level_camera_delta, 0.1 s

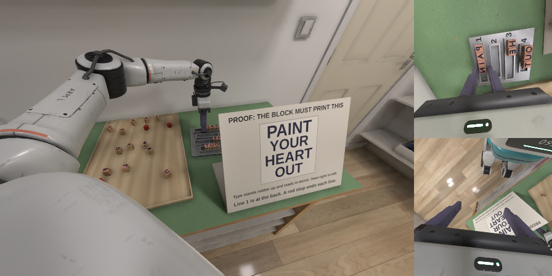R 273 87 62, 0 100 0, -83 0 56, 128. L -17 421 540, 0 100 1, 12 1 -99, 31. Base. Head 34 43. Camera 464, 0 68 74, 100 0 0

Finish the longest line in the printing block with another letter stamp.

R500500500 L500484500500500500500 E499500
